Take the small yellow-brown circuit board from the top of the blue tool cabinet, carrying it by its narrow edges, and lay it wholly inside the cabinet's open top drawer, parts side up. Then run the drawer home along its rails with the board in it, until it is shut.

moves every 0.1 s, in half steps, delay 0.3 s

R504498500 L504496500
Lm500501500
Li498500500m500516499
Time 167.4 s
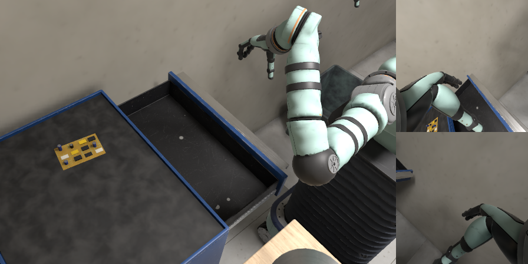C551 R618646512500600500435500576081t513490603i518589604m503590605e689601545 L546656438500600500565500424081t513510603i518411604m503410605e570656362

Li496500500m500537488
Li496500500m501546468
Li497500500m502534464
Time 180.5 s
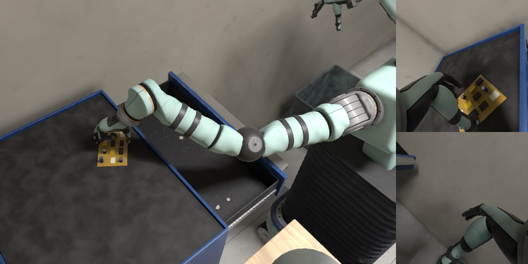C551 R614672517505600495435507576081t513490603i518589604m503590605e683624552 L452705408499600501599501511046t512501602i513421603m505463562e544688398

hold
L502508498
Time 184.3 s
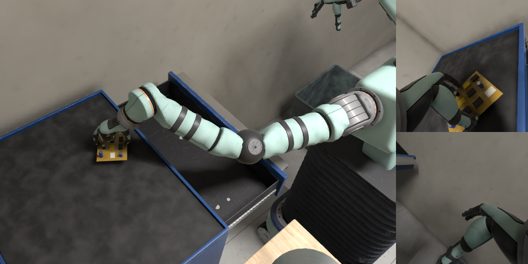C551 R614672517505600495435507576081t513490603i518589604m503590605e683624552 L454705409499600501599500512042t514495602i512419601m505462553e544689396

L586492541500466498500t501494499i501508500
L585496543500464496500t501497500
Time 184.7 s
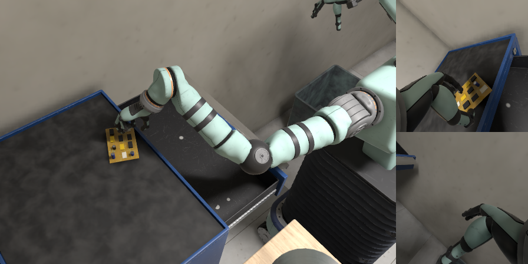C551 R614672517505600495435507576081t513490603i518589604m503590605e683624552 L470701418498600500594502534026t513488600i513435601m505462553e548691388

L583508543500466498500t500502502i500499499m500500504
L570538533500472498500t500504498i500496499m500500502
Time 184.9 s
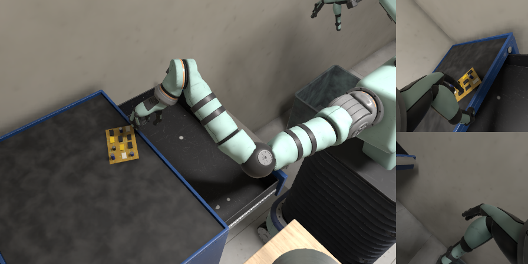C551 R614672517505600495435507576081t513490603i518589604m503590605e683624552 L478701423498600500589501546028t513488600i513433601m505463555e550688386

L550570522502480496500t500499498i500500499m500500501e505490495
L527588511502488496500t500495498i500504499m500500499e498526498
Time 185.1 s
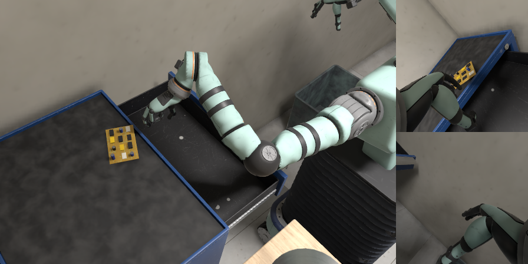C551 R614672517505600495435507576081t513490603i518589604m503590605e683624552 L487702428498600500582502557035t513494601i513428601m505463561e551681384

L510596503t500502498i500498499m500500501e498554500
L504594499t499504498e500564498
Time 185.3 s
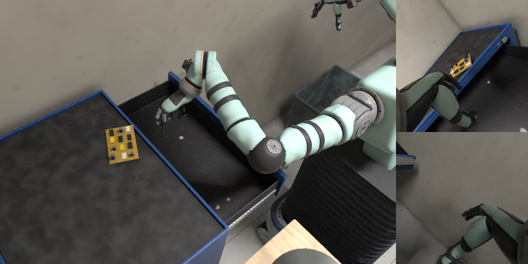C551 R614672517505600495435507576081t513490603i518589604m503590605e683624552 L493710431498600500577501564037t513495599i513427600m505464561e552679383

L504560499e500548502
Lt500503500e500518502
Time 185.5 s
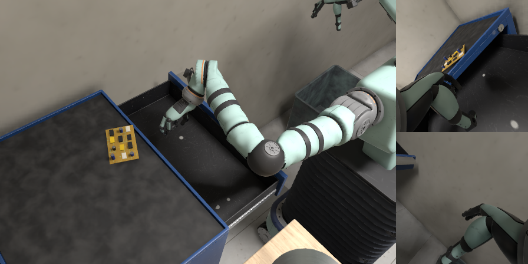C551 R614672517505600495435507576081t513490603i518589604m503590605e683624552 L493721431499600500576501565033t513492599i513430599m505463561e552685383

Lt500501500
hold
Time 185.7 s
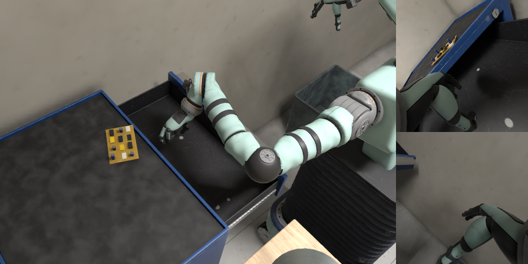C551 R613672517505600495435507576081t513490603i518589604m503590605e683624552 L493729431500600500576500565039t512496598i513425599m505464562e552690383

hold
L502492498t500501500i499499500
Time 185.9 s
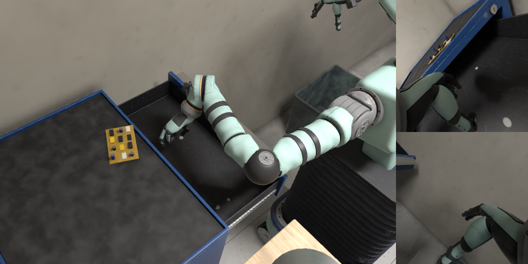C551 R614672517505600495435507576081t513490603i518589604m503590605e683624552 L494729431499600500576500565040t513497598i513425599m505464562e552690383

L500470498500502500500t500503504i499496504
L500442498500504500500i500496504
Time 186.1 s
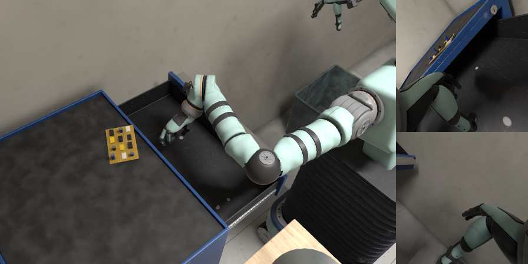C551 R614672517505600495435507576081t513490603i518589604m503590605e683624552 L494729431500600500576500565040t512497598i513425599m505464562e552690383

L499418496502506500500e498462502
L495402493502508500500t500501501e499464506
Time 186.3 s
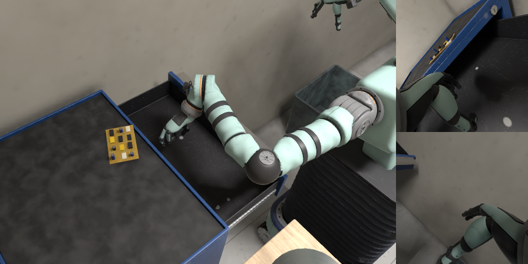C551 R613672517505600495435507576081t513490603i518589604m503590605e683624552 L493726431500600500576500565042t512498599i512423600m505464562e552689383

L480404485502512500500e495478511
L459416475504518499500e490500513
